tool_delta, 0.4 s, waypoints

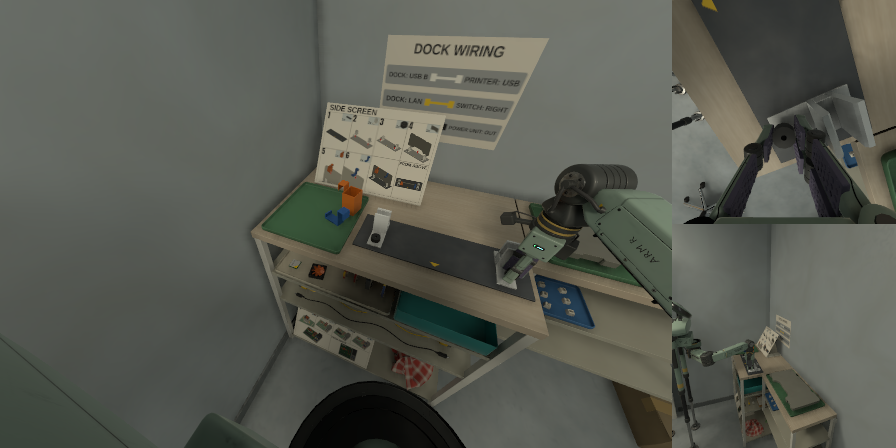R 427 450 320, 0 100 0, 75 0 67, 25. Base. Head 23 42. Camera 1347, 0 68 74, 100 0 0

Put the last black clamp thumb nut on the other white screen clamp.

R500500510500500500489 B500500500
